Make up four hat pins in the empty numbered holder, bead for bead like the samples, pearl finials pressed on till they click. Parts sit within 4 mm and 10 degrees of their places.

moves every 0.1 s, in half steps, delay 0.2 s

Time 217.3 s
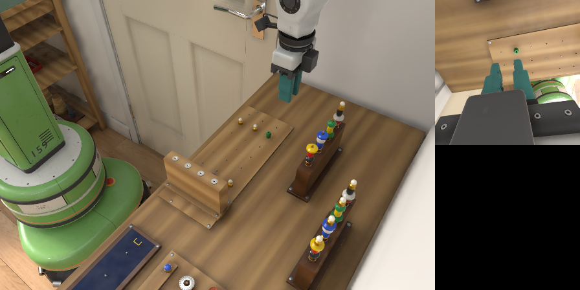C549 R531642409500600500440500420020e480572475

R455576519
R472560512
R486536506
R496516502
hold
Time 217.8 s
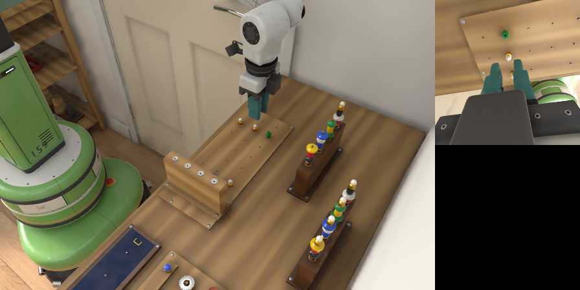C549 R520659414500600500440500420020e472581479

hold
hold
R499514501e503500497
R499530501
R500534500
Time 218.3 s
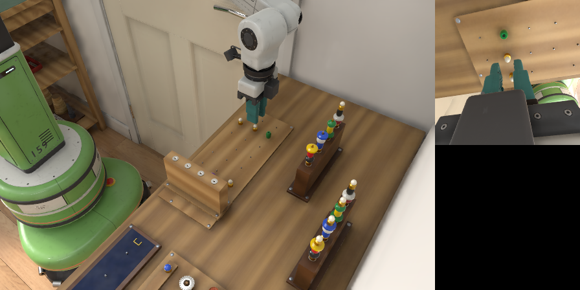C549 R519661414500600500440500420020e472582479

R500530500
R500522500
R500516500
hold
hold
